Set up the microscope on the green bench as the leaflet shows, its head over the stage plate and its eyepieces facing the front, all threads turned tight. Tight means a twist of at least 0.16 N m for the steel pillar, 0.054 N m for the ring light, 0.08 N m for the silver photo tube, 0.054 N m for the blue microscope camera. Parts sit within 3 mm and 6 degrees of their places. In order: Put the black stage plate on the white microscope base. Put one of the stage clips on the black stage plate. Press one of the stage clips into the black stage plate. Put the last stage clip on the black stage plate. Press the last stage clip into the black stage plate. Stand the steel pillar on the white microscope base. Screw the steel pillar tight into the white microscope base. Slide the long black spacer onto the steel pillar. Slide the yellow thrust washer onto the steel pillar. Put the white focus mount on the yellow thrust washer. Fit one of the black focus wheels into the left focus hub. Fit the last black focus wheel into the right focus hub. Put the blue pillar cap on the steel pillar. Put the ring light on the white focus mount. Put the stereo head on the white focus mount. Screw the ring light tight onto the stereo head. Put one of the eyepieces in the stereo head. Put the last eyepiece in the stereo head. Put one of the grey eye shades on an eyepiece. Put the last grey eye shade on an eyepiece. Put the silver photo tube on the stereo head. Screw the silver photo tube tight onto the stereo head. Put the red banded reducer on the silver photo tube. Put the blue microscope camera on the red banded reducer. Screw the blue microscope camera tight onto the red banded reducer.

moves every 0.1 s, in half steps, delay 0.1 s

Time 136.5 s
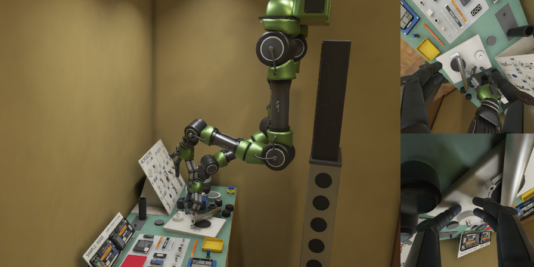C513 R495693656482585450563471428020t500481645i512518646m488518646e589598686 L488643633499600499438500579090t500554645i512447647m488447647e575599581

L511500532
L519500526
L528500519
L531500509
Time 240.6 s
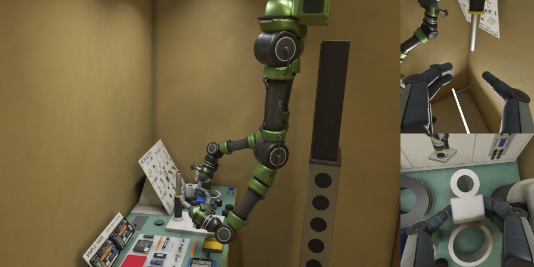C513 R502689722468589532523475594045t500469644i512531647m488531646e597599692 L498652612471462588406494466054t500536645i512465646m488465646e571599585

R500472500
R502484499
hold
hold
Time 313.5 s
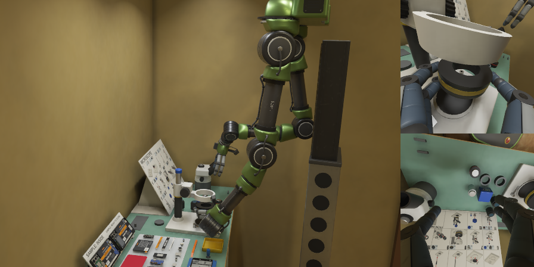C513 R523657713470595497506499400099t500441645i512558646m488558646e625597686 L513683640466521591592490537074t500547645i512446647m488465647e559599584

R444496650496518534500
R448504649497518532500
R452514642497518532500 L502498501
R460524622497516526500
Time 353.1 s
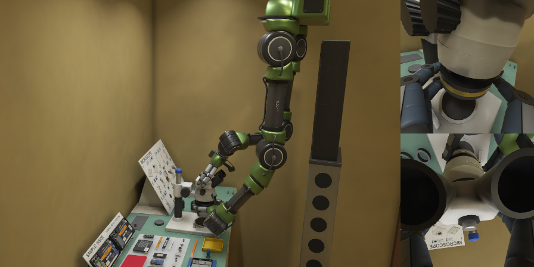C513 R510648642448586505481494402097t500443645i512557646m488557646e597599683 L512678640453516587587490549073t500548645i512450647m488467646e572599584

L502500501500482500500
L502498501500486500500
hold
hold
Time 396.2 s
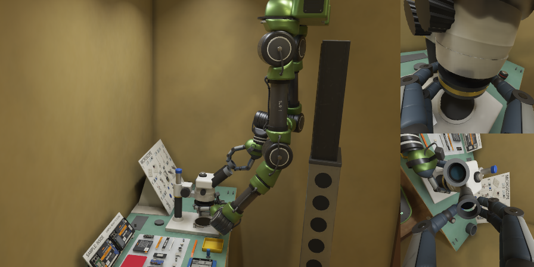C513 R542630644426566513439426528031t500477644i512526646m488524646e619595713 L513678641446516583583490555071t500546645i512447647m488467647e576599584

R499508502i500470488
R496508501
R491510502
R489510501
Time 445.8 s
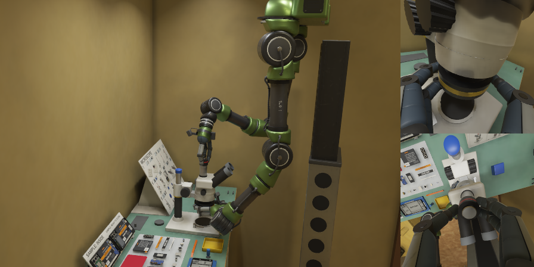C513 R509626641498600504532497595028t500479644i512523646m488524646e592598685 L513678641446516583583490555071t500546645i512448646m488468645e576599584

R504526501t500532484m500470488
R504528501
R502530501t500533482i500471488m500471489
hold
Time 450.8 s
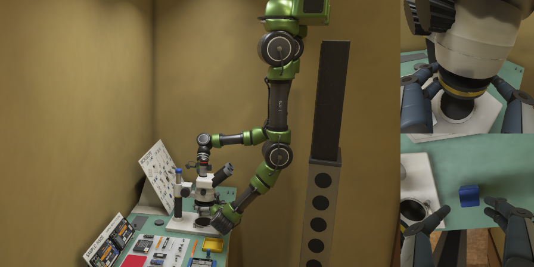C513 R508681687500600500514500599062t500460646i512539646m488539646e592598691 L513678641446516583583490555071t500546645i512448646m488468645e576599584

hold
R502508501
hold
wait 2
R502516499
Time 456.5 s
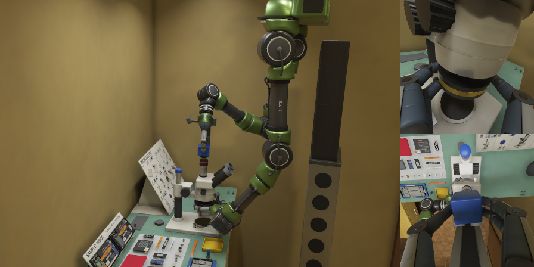C513 R510612642498600502510498600044t500469645i512530646m488530646e584597683 L513678641446516583583490555071t500546645i512448646m488468645e576599584

R502506501
R502510501
R502512501500504500500
R504510501500524500500
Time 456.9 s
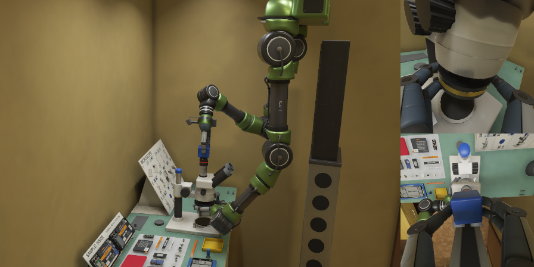C513 R510614642499600503510498599044t500469645i512530646m488530646e585597683 L513678641446516583583490555071t500546645i512448646m488468645e576599584

R504504499500548500500
R502500499499574502500
R502500501498590501500
R502500501498590501500
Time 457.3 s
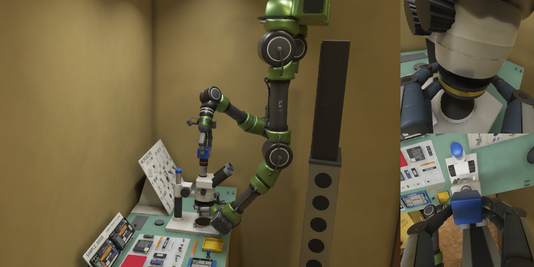C513 R510614642500600503538497593044t500469645i512530646m488530646e589598684 L513678641446516583583490555071t500546645i512448646m488468645e576599584

R502500501498580501500
R502500501498552501500
hold
R502500501500508500500
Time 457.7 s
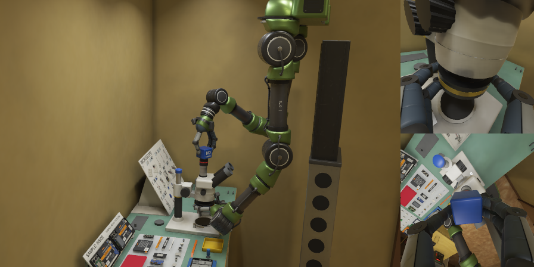C513 R510615642500600501573499568044t500469645i512530646m488530646e592598684 L513678641446516583583490555071t500546645i512448646m488468645e576599584

hold
hold
Rt500520495i500482495
Rt500510498i500491498m500491498
Rt500501500i500499500m500499500
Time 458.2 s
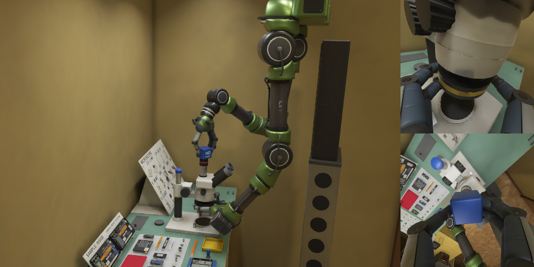C513 R510615642500600502574498567048t500467645i512532647m488532647e592598684 L513678641446516583583490555071t500546645i512448646m488468645e576599584

Rt500499500i500501500m500501500
Rt500497500i500503500m500503500
Rt500497500i500503500m500503500
Rt500492500i500508500m500508500
Rt500484501i500516500m500516500
Rt500479501i500521500m500521500
Ri500516500m500516500
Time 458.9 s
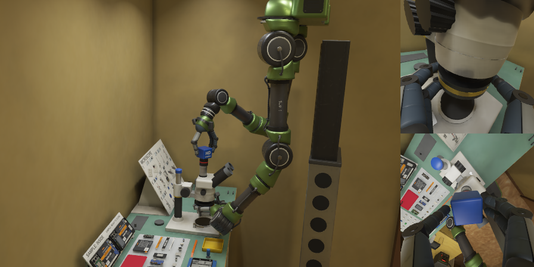C513 R510615642501600502574498567084t500449646i512550647m488550647e592598684 L513678641446516583583490555071t500546645i512448646m488468645e576599584

hold
hold
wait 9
R511496497499490502500
R526492495496470505500
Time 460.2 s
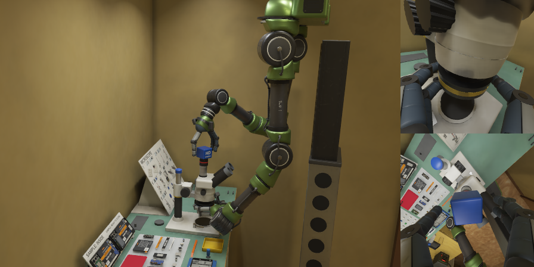C513 R510615642500600502573499568095t500443646i512555647m488555647e592598684 L513678641446516583583490555071t500546645i512448646m488468645e576599584

R539490495496452505500
R546492499497442503500
R547496510499440502500
R546500522500440500500
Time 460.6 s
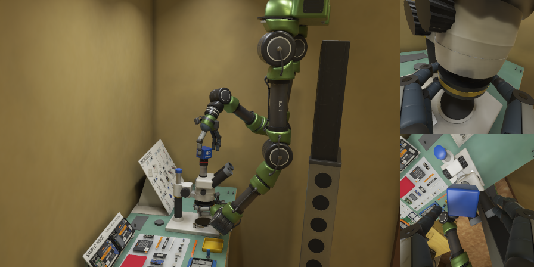C513 R516613641498600500550501587095t500443646i512555647m488555647e596599686 L513678641446516583583490555071t500546645i512448646m488468645e576599584

R533500530500448500500
R512498537500466500500
R485498529500482500500
R461498512
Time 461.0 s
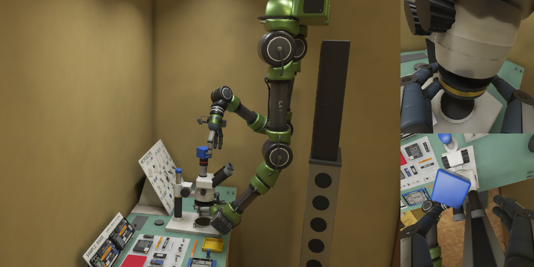C513 R519613647497600499528502596095t500443646i512555647m488555647e598599687 L513678641446516583583490555071t500546645i512448646m488468645e576599584

R446498499
R439498501
R441498518
R448498537
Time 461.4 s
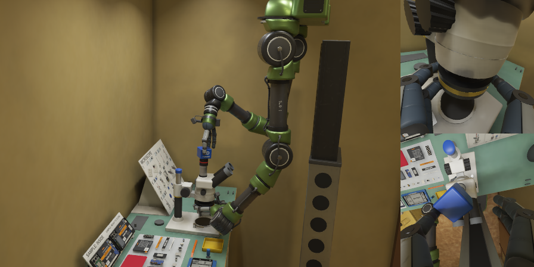C513 R511613647498600499527501596095t500443646i512555647m488555647e589598685 L513678641446516583583490555071t500546645i512448646m488468645e576599584

R462496551
R480498561
R500498565
R521500564
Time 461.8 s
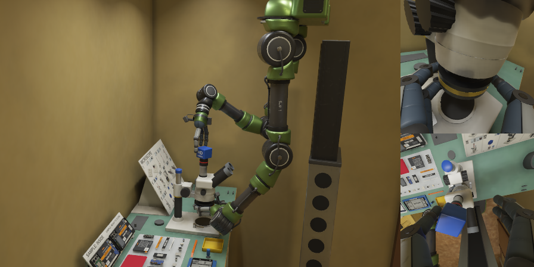C513 R504613657498600499527502596095t500443646i512555647m488555647e586598686 L513678641446516583583490555071t500546645i512448646m488468645e577599584

R540500555t500501500
R554500543t500501499
R564500523
R570500504
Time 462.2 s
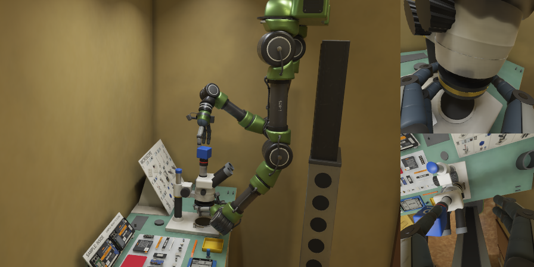C513 R512613665497600499527502596094t500444645i512555647m488555647e594599688 L513678641446516583583490555071t500546645i512448646m488468645e577599584

R566500482
R559500463
R544500448
R529500438
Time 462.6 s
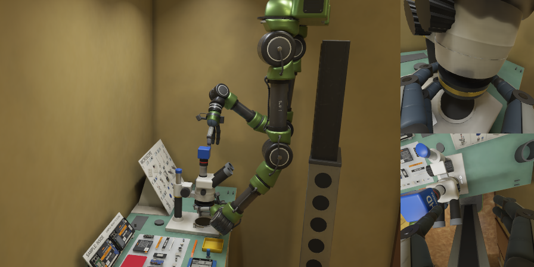C513 R521614660497600499527501596094t500444645i512555647m488555647e603599689 L513678641446516583583490555071t500546645i512448646m488468645e576599584

R506500435t500499501
R487498436
R468498445
R452496457500500500500
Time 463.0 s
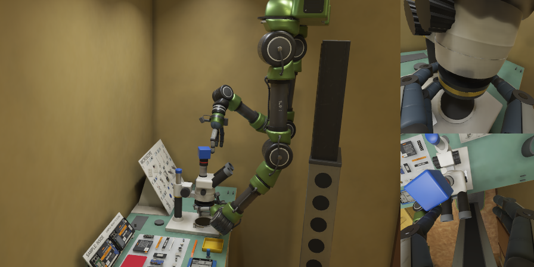C513 R520613650498600500527501596094t500444646i512555647m488555647e599599688 L513678641446516583583490555071t500546645i512448646m488468645e576599584

R442498477
R437498494
R440498514
R447498532
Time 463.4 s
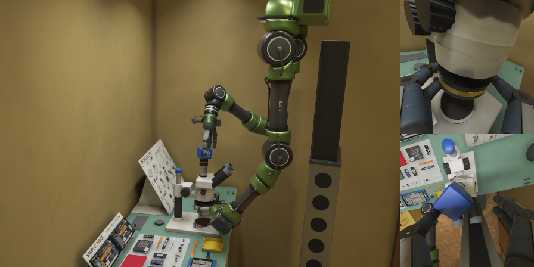C513 R511613647498600500527501596095t500443646i512555647m488555647e589598685 L513678641446516583583490555071t500546645i512448646m488468645e576599584

R459498548
R474498559
R494498565
R515498565
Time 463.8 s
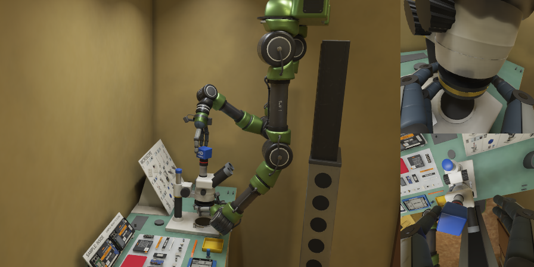C513 R504613655498600500527501596095t500443646i512555647m488555647e586597686 L513678641446516583583490555071t500546645i512448646m488468645e577599584

R524498553t500500499
R520498531
hold
hold
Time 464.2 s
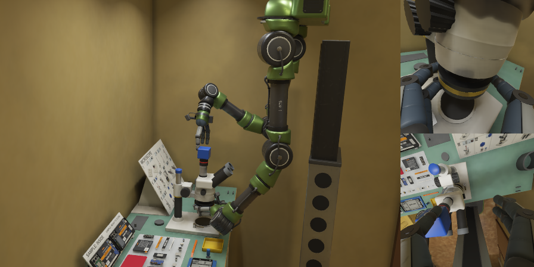C513 R507613663498600499527501596095t500443645i512555647m488555647e589598688 L513678641446516583583490555071t500546645i512448646m488468645e576599584

R502500501
Rt500501501
R506500502
R524500509
R545500517
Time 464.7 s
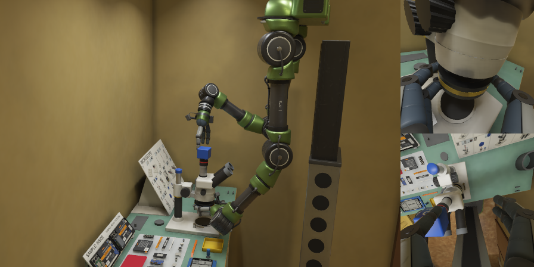C513 R508613663498600500527501596094t500444646i512555647m488555647e590598688 L513678641446516583583490555071t500546645i512448646m488468645e576599584

R563500512
R569500499
R567500478t500499500
R557500462
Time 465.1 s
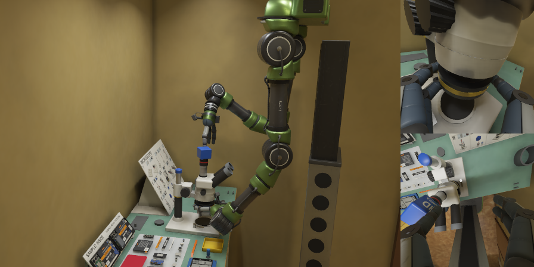C513 R518614664497600500527501596094t500444646i512555647m488555647e600599689 L513678641446516583583490555071t500546645i512448646m488468645e576599584

R539500445t500499499
R522500438
R501498434
R483498437
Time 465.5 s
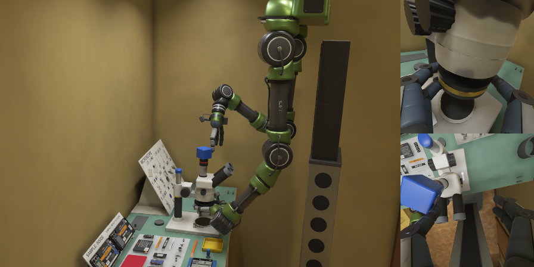C513 R523614655498600500527501596094t500444645i512555647m488555647e602599689 L513678641446516583583490555071t500546645i512448646m488468645e576599584

R463498448t500499500
R449498460
R441496481
R438496499
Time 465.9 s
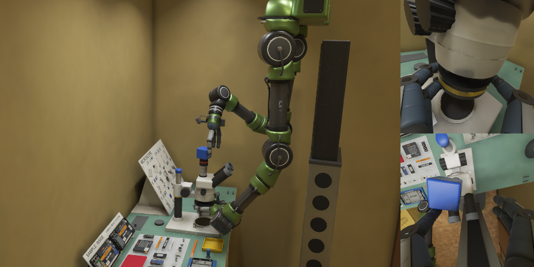C513 R516614647498600500527500596095t500443645i512555647m488555647e593599686 L513678641446516583583490555071t500546645i512448646m488468645e576599584

R442496521
R448498537
R462498551t500501501
R478498560
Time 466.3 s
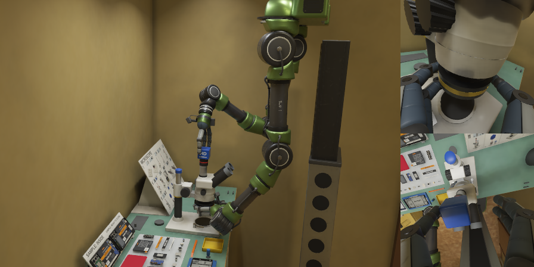C513 R506613650498600500527501596095t500443645i512555647m488555647e586597685 L513678641446516583583490555071t500546645i512448646m488468645e577599584

R500498565
R521500564
R540500555
R554500543t500501500
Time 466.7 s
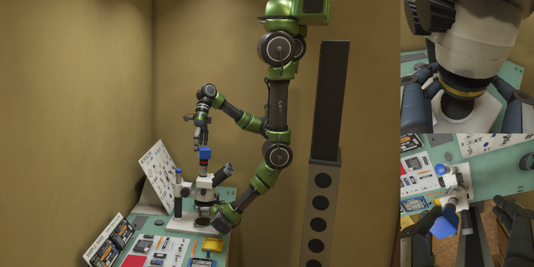C513 R507613662498600499527501596095t500443646i512555647m488555647e589598688 L513678641446516583583490555071t500546645i512448646m488468645e577599584

R564500523
R565500506
R549500497
hold
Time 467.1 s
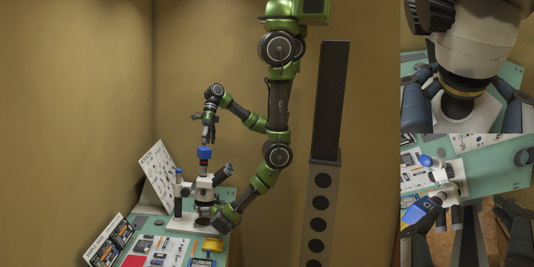C513 R516613665497600500527501596094t500444646i512555647m488555647e598599689 L513678641446516583583490555071t500546645i512448646m488468645e576599584

hold
Rt500500499
hold
hold
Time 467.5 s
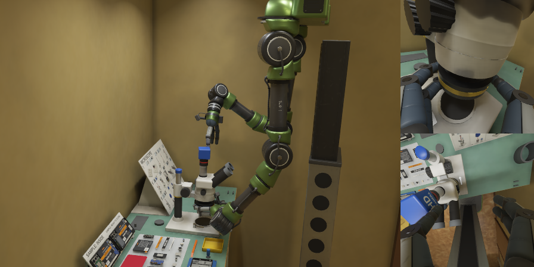C513 R517613664498600500527501596094t500444646i512555647m488555647e599599689 L513678641446516583583490555071t500546645i512448646m488468645e576599584

R518500487t500499500
R531500473
R536500461
R530500453
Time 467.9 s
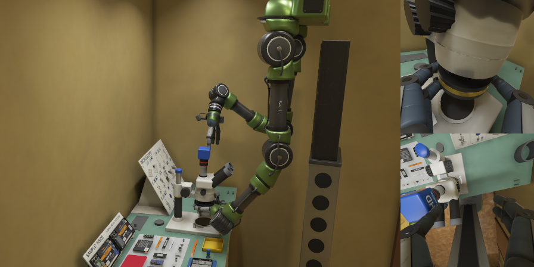C513 R520614662498600500527501596094t500444645i512555647m488555647e602599689 L513678641446516583583490555071t500546645i512448646m488468645e576599584

R517498449
R506498450500496500500t500499500
R503500470500478500500
R503502490500458500500
